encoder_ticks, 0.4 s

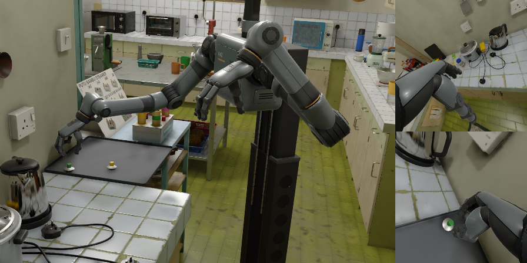R joints 24 27 -20 79 23 -57 17, 673 -270 83, 0 0 -100, 100 8 0, 33, tips 17 22 123, 26 71 124, 6 71 124, -13 40 67. L joints -13 63 55 131 81 -102 16, 382 472 457, 0 0 -100, -100 0 0, 96, tips 17 13 122, 29 -106 123, 6 -107 125, -18 -107 121. Torso joints 799. Base. Camera 879 1476 791, -38 -87 -33, -92 38 5
2324,2354,1822,2943,2306,1395,2244,33,17,22,123,26,71,124,6,71,124,-13,40,67,1895,2768,2677,3536,2972,890,2228,96,17,13,122,29,-106,123,6,-107,125,-18,-107,121,799,0,0,2048

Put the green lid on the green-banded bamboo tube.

2339,2334,1808,2885,2295,1439,2241,33,17,21,123,26,71,124,6,72,124,-13,40,66,1895,2768,2677,3536,2972,890,2228,96,17,13,122,29,-106,123,6,-107,125,-18,-107,121,799,0,0,2048
